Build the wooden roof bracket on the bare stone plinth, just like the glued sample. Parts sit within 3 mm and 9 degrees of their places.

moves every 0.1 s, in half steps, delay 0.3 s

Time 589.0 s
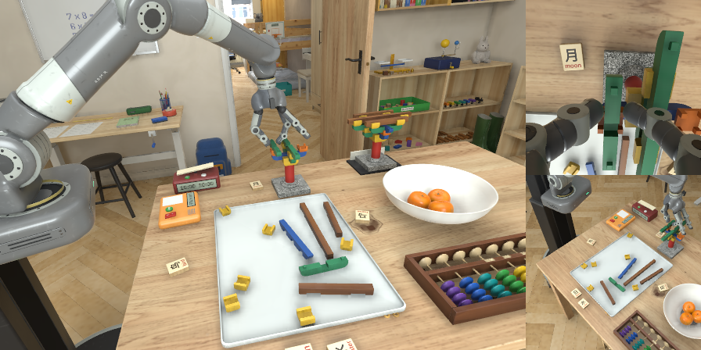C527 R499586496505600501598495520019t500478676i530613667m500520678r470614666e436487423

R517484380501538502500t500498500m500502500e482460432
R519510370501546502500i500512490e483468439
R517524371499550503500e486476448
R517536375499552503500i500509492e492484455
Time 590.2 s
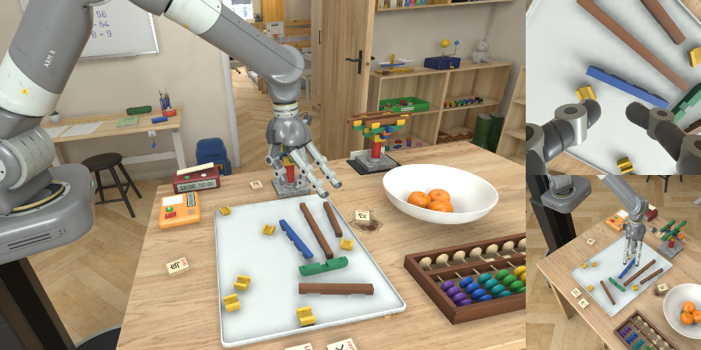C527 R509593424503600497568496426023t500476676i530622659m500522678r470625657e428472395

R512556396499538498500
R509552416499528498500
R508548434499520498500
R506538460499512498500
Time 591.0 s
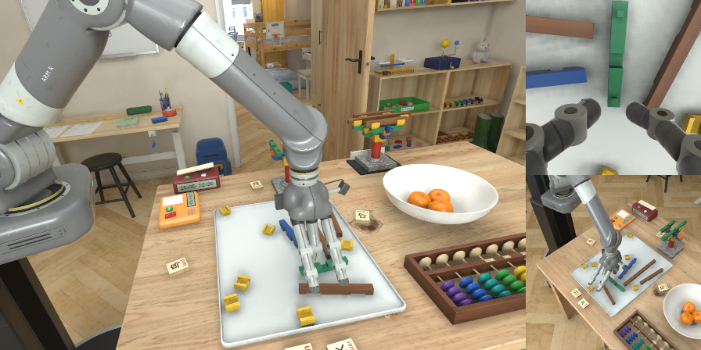C527 R514615386501600495523495403023t500476676i530623659m500522678r470625657e438481382

hold
R499512503498498501500
R499526503
R499532503
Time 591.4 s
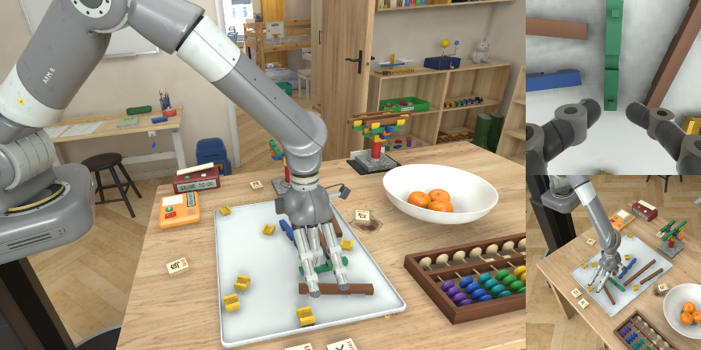C527 R514617385502600495522495403023t500476676i530623659m500522678r470625657e439482382

R500532500
R499524498
R500516500
R498510501
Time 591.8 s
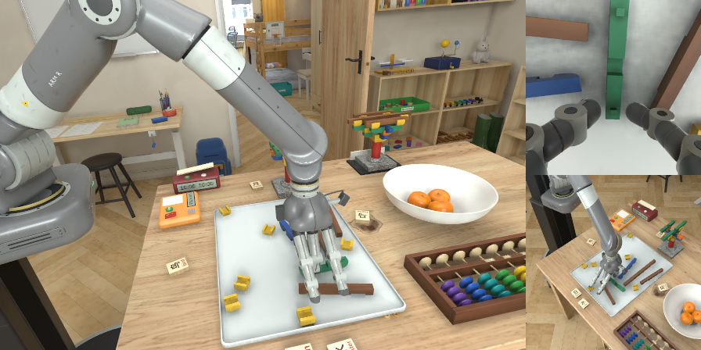C527 R514622385501600494523494403023t500476676i530623659m500522678r470625657e441485383

hold
hold
Rt500504500i500502498m500496500
Rt500505500m500495500
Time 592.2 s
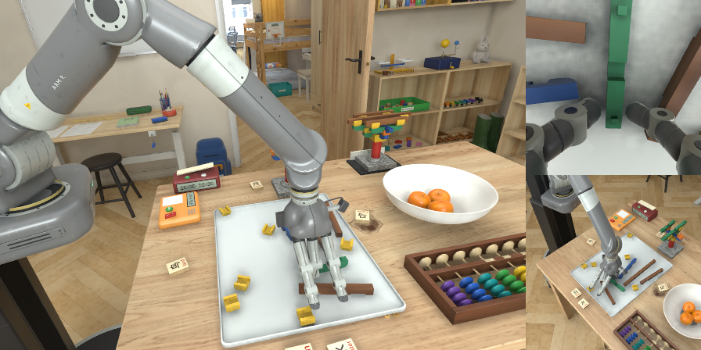C527 R514626385501600494523494403023t500476676i530623659m500522678r470625657e443487383

Rm500495500
Rt500505500m500495500
Rt500505500m500495500
Rt500501500m500499500
Rt500506497i500501499m500489495r500498502
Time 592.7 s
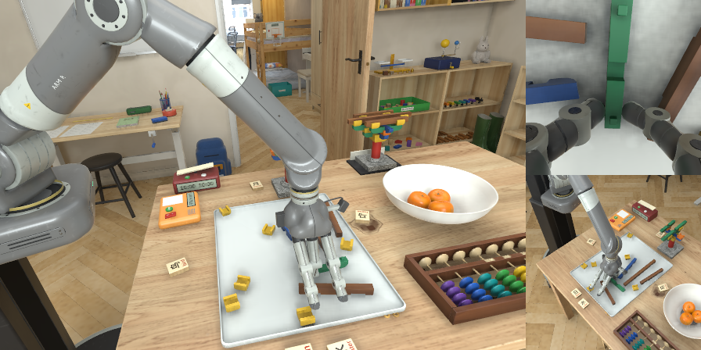C527 R514626385501600494523494403014t500480676i530622660m500518678r470625657e443487383

Rt500512494i500497502m500479490r500494505
Rt500516493i500493505m500475488r500491507
Rt500516493i500492506m500475488r500492507
Rt500516493i500495504m500474488r500492506
Ri500498501r500492506
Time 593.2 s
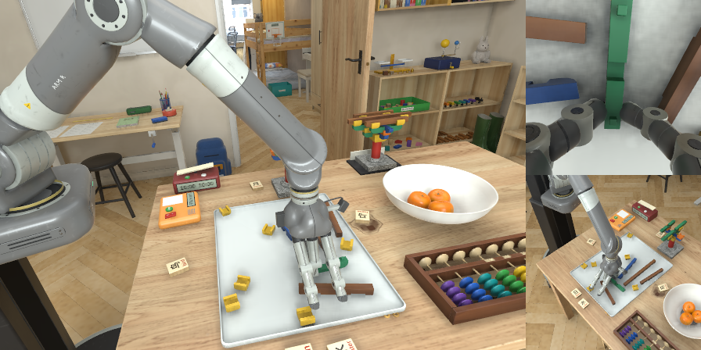C527 R514626385501600494523494403010t500482675i530618663m500516677r470621660e443487383

Rr500492505
R500496500i500499500r500492505e499500494
R500478500i500496503r500492505e490490494
R499458503i500493504r500492504e481478499
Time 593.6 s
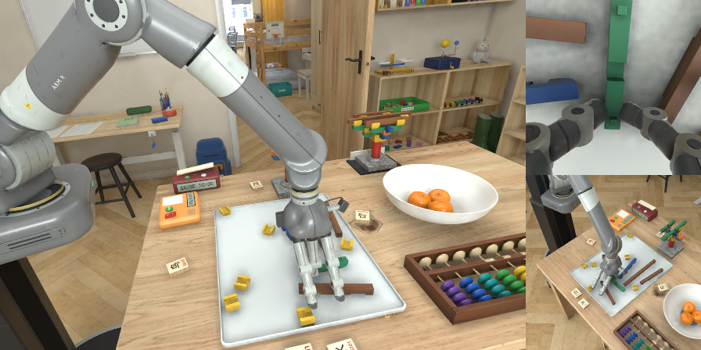C527 R514626385501600494523494403010t500482675i530609670m500515677r470611668e443487383

R501434520500492500500e475468504
R506420540501480502500i500499500r500496502
R509420568501470502500i500498501r500495502
R511428592501462502500i500497501r500495502
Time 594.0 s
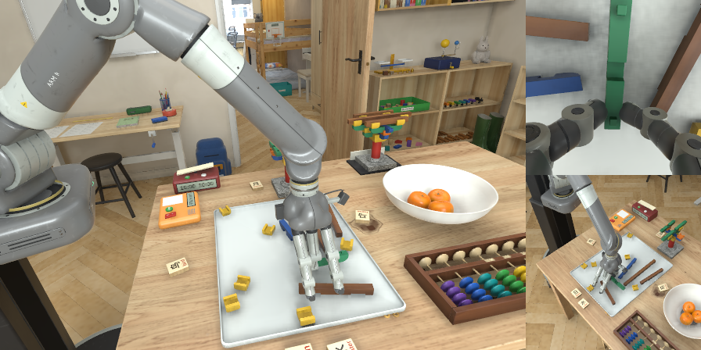C527 R514619386502600494524494403010t500482675i530604673m500515677r470601673e441485382

R512436603501454502500
R513440609501448502500
R513444609501444502500i500496502
R515446608503444501500
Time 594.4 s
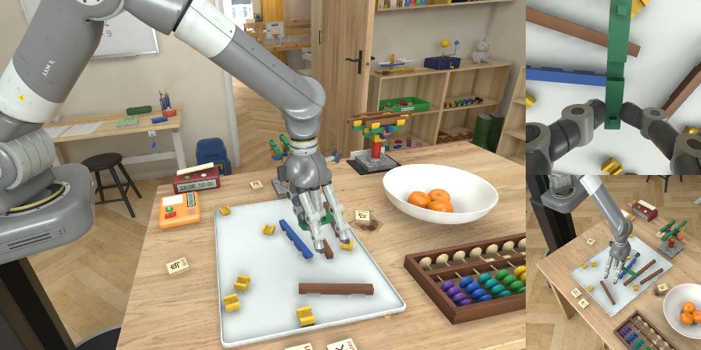C527 R516602403502600496548495412010t500482675i530600674m500515677r470596676e435478387

R514446606503444501500
R513448604503442501500e511512524
R513452609502442499500e514518526
R514454611502444499500
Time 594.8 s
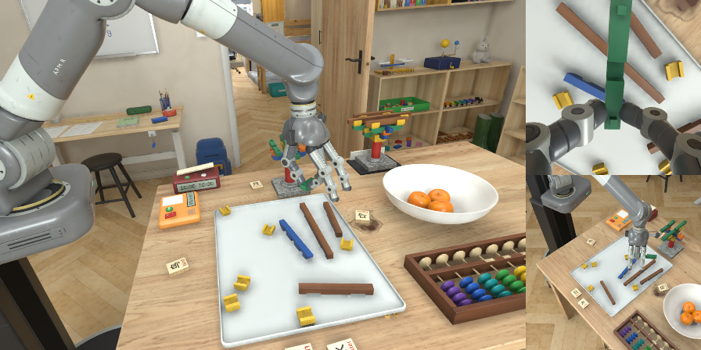C527 R519589427503600498580496440010t500482675i530596676m500515677r470595676e434477394

R514462615502446499500
R515470617501448497500
R514484611501456497500
R513496604501464497500
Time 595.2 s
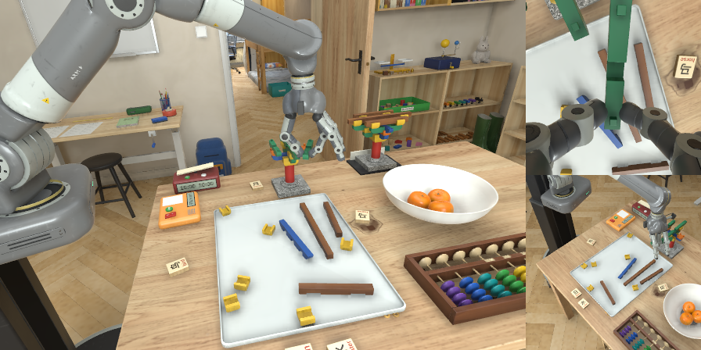C527 R522578451504600501598496481010t500482675i530595676m500515677r470595676e437481401

R510510587501474497500
R509520568502482499500
R505524538502490499500
R502526517502496499500
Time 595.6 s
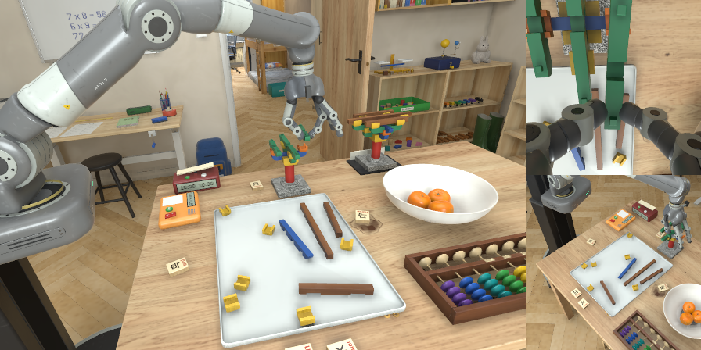C527 R525576476505600502599495513010t500482675i530595676m500515677r470595676e442491414

R502514504502498499500
hold
R500500500
hold
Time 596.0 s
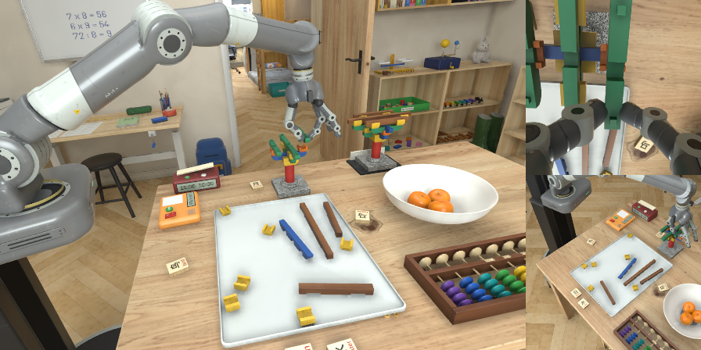C527 R526581483505600503598495520010t500482675i530595676m500515677r470595676e445498422

R500502500
R499510498501500497500
R497520499
R498522501
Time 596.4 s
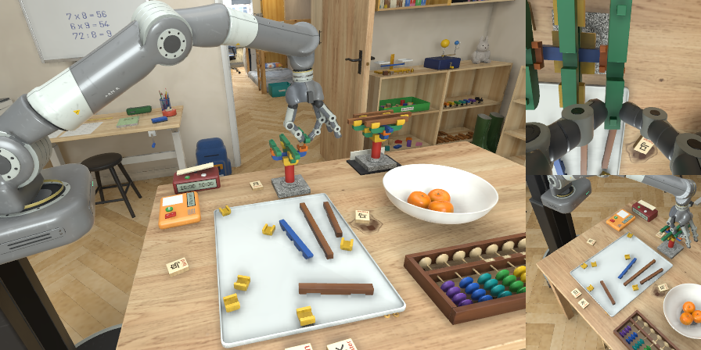C527 R526581484505600503598495520010t500482675i530595676m500515677r470595676e445499421

R498522501
R500516500
R500508500
R500506500
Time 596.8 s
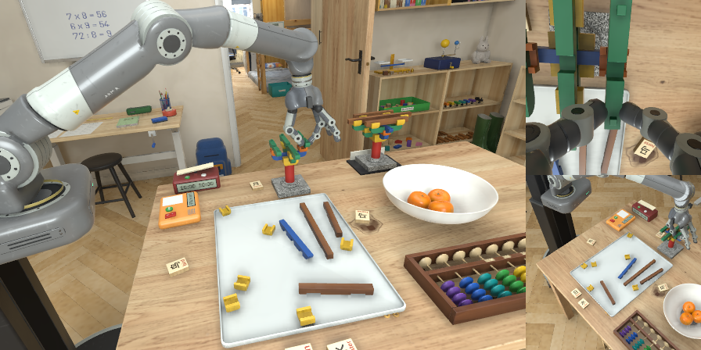C527 R526585484506600503598493520010t500482675i530595676m500515677r470595676e445498421

R500506500
hold
hold
R500500500
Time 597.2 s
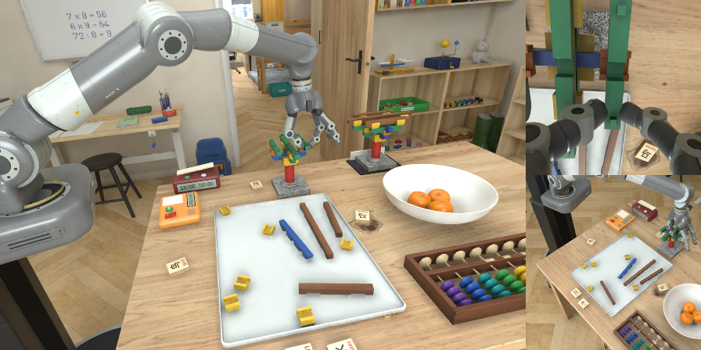C527 R526588484506600503598493520010t500482675i530595676m500515677r470595676e446499421

hold
Rt500513495i500499500m500480492
R500504500499500498500t500504499i500499500m500493498
R500508500497500499500t500499500i500501500m500501500
Rt500498500i500501500m500502500
Rt500497499m500503499
hold
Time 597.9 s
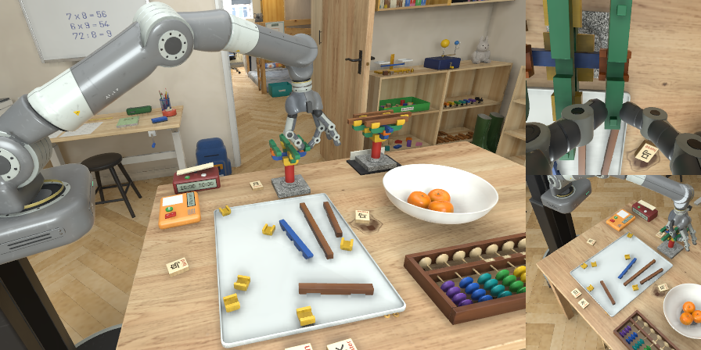C527 R526588484507600503598493520010t500482675i530594677m500516678r470595676e446499421

Rt500498500
Ri500508496m500501500r500508496
Rt500499501i500516491m500501501r500519490
R500496500t500499501i500517490m500501501r500520488
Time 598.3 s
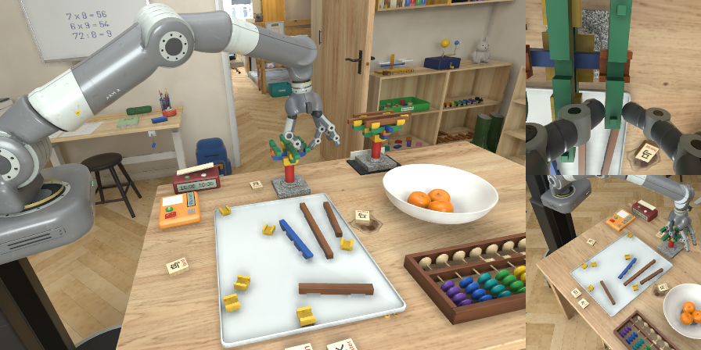C527 R526589484506600502598493520017t500479675i530596676m500519677r470595676e446500421

R500478500i500515490m500501501r500518488e501496493
R500456496t500499500i500513490m500501500r500513490
R498436476i500511491r500509493
R492430452500498500500i500508493r500506495
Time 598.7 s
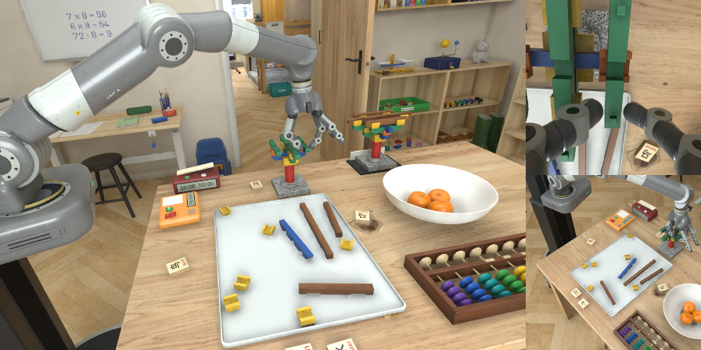C527 R526588484506600502598493520019t500478676i530611668m500520678r470612667e446500421

R489454415500496500500i500505496
R487488387499494503500t500498500m500502500
R487518378499494503500
R487538382499494503500
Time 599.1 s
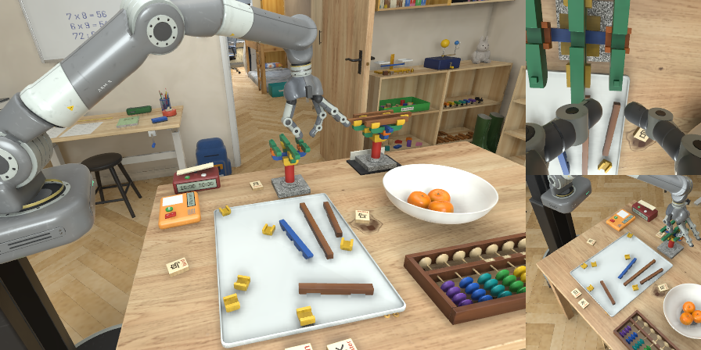C527 R525575476507600503597492521021t500477676i530623658m500521678r470624658e443493417

R486552385499494503500
R488560388500492500500e493488431
R489564390500492500500e496496434
R488566393498494501500e498502442
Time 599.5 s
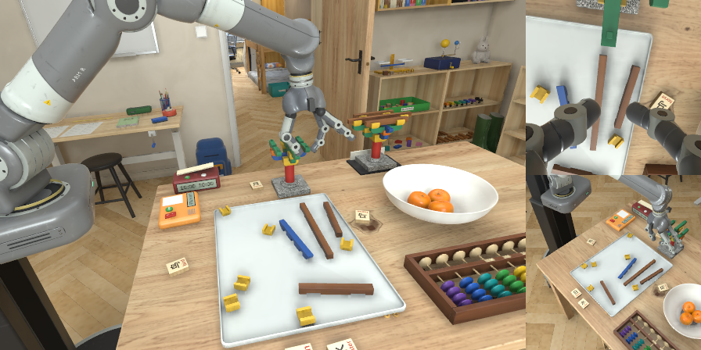C527 R522580449506600503596493526024t500475676i530625657m500523678r470624657e438482400

R488568393498494501500
R487568396498492501500
R487566400500494500500
R490564410500496500500
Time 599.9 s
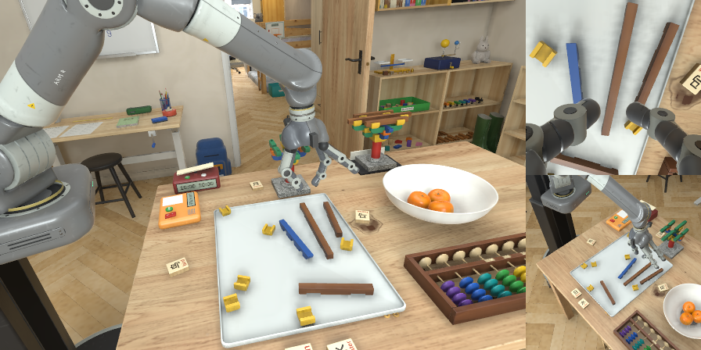C527 R519595425506600502595494532024t500475676i530625657m500523678r470624657e437480385

R493558427
R494552446498498501500
R495542466
R498530483500498500500
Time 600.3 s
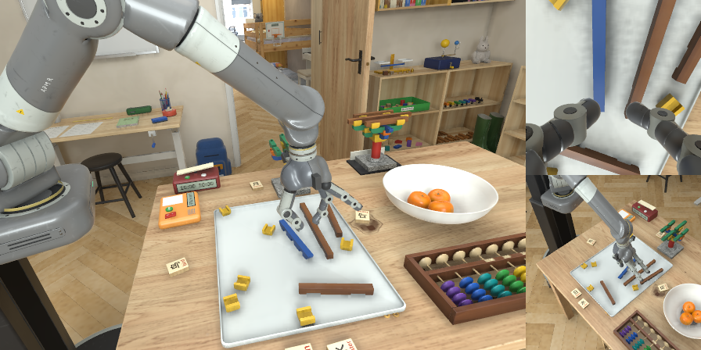C527 R517610403506600503593494536024t500475676i530625657m500523678r470624657e438483374

R499516494
R499504498
hold
hold
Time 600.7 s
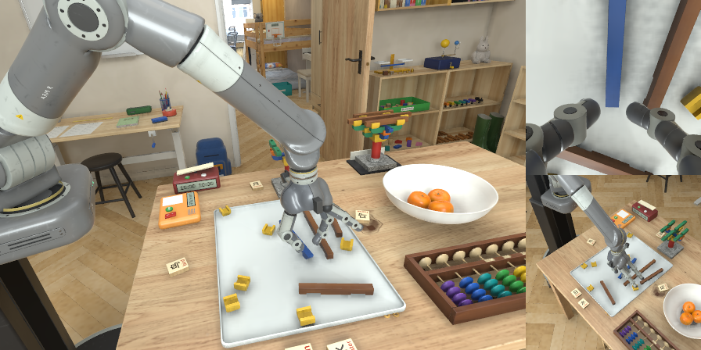C527 R516618397505600503593494537024t500475676i530625657m500523678r470624657e440487370

R502510499
R504522498499502498500
R503528501
R500528500t500504500m500496500
R500522500t500505500m500495500
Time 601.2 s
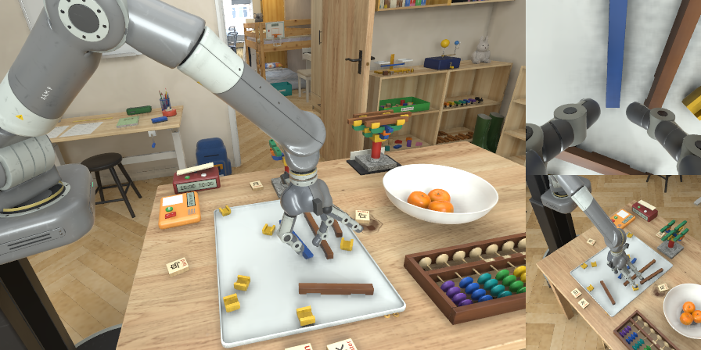C527 R516619397505600503593494537024t500475676i530625657m500523678r470624657e441487370

R500514500
R500508500t500505500m500495500
Rt500505500m500495500
Rm500495500
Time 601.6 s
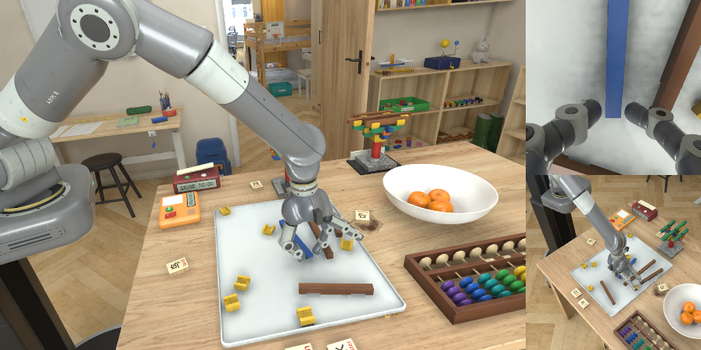C527 R517625397506600502593494537020t500477676i530625657m500520678r470624657e443490370

Rt500503499m500495498r500499500
Rt500509496i500496503m500484493r500494505
Rt500515493i500492506m500476488r500493506
R500496500i500492507r500492506
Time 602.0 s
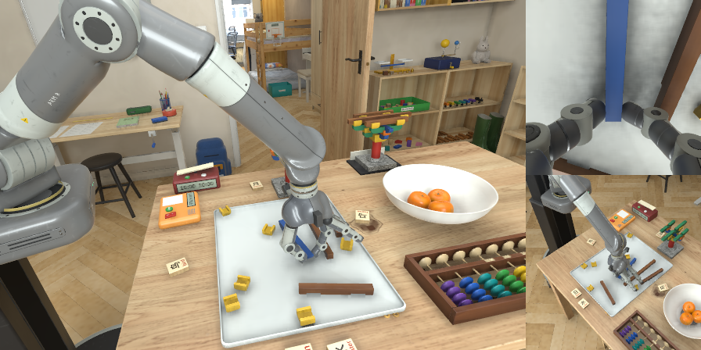C527 R516626397506600502593494537013t500481676i530625657m500517679r470624657e443491370

R500476500t500516493i500492506m500475488r500492506
R499452503t500517493i500492506m500474488r500492506e482476496
R496424514500510500500i500491506r500492505e471462504
R494404526499524503500i500497502m500473487r500492505e463450520
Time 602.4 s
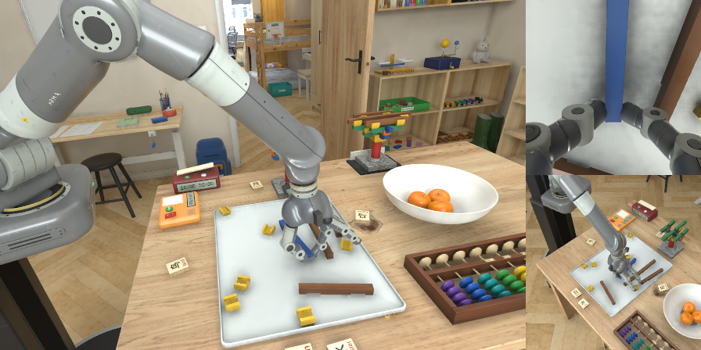C527 R517625397506600502593494537010t500482675i530618663m500516678r470616663e443491370

R487392548499536503500r500492505
R483392566501546502500i500504498r500492505
R480400577501554502500r500492505
R481408583502560504500r500492504
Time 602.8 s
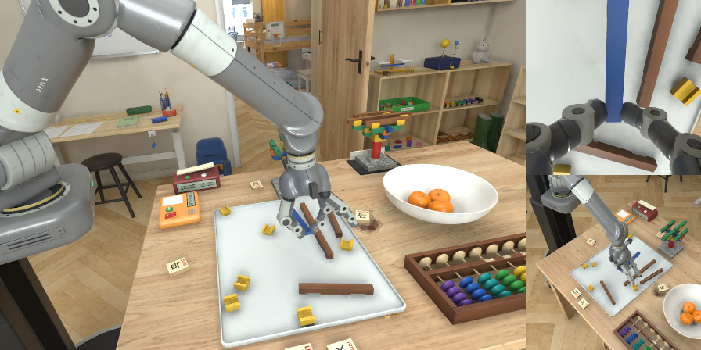C527 R516607401506600501597494524010t500483675i530604673m500515678r470607670e437482372

R478424591502562504500
R476440595501562502500i500499500
R474456600500560500500r500498501
R474466605500560500500i500497501e493498551
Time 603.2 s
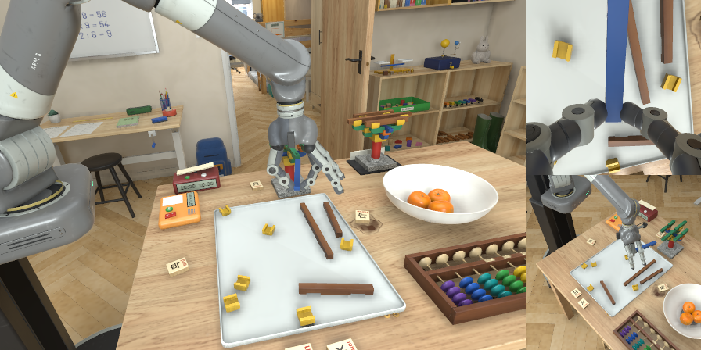C527 R511585418505600500598495481010t500483675i530608670m500515678r470598675e427471384

R475478606500560500500i500495503
R474488609500560500500i500493504r500499500
R472494617500560500500
R468500622500558500500
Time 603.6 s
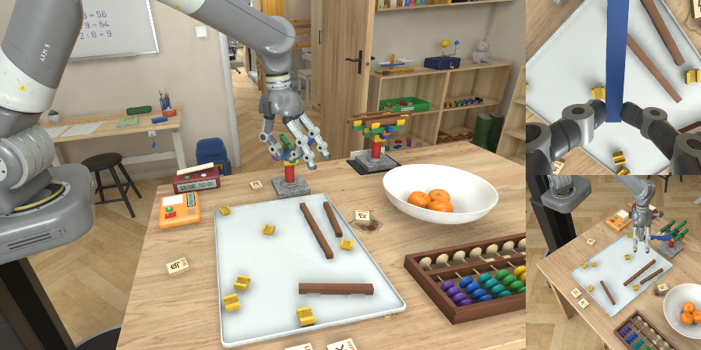C527 R505576441504600498578495438010t500483675i530605671m500515678r470595676e423468397

R470504618501554497500
R472506613501546497500
R476512595501534497500
R481518574501524497500e510524540
